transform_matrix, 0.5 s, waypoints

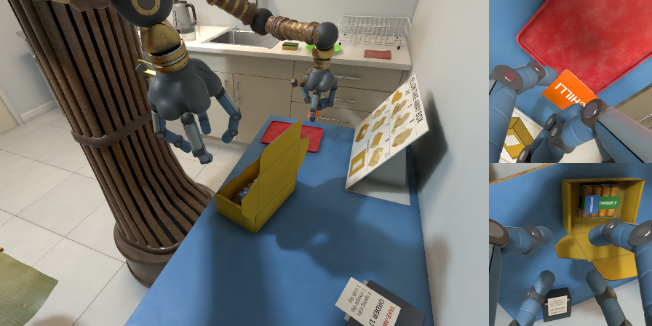R 533 -323 1099, 7 24 -97, 86 47 18, 65, tips 0 -42 179, 42 0 179, 0 42 179, -42 0 179. L 670 252 904, 0 0 -100, -100 -7 0, 0, tips 0 -34 114, 35 -1 182, 0 7 139, -34 -1 182. Base. Camera 803 -720 1408, -33 71 -62, 92 39 -3
right matrix: -0.500 0.863 0.071 0.533 0.847 0.471 0.244 -0.323 0.177 0.183 -0.967 1.099; gripper: 0.065; thumb: 0.000 -0.042 0.179; index: 0.042 0.000 0.179; middle: 0.000 0.042 0.179; ring: -0.042 0.000 0.179
left matrix: 0.071 -0.997 -0.003 0.670 -0.997 -0.071 -0.001 0.252 0.001 0.003 -1.000 0.904; gripper: 0.000; thumb: 0.000 -0.034 0.114; index: 0.035 -0.001 0.182; middle: 0.000 0.007 0.139; ring: -0.034 -0.001 0.182
base: 0.000 0.000 0.000

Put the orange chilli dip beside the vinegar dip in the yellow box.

right matrix: -0.501 0.863 0.071 0.533 0.847 0.471 0.246 -0.325 0.178 0.183 -0.967 1.099; thumb: 0.000 -0.042 0.178; middle: 0.001 0.042 0.179
left matrix: -0.127 -0.992 0.001 0.640 -0.992 0.127 -0.003 0.127 0.003 -0.001 -1.000 0.912; thumb: 0.000 -0.033 0.118; index: 0.031 -0.001 0.181; middle: 0.000 0.011 0.134; ring: -0.030 -0.001 0.181
